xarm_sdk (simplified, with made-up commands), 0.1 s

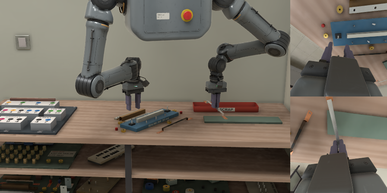R 253 -333 96, 3 0 -100, -2 -100 0, 8. L 272 84 115, 1 1 -100, 35 -94 0, 40. Base. Camera -1661 489 713, 94 -23 -27, -24 -97 -1
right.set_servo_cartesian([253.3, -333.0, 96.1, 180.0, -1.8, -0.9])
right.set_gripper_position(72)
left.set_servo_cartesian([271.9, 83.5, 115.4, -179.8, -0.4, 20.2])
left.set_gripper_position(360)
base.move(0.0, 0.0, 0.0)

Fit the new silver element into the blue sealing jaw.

right.set_servo_cartesian([269.6, -283.6, 100.1, 180.2, -1.4, 19.1])
right.set_gripper_position(0)
left.set_servo_cartesian([272.0, 84.0, 115.7, -179.8, -0.4, 20.2])
base.move(0.1, -0.1, 0.0)
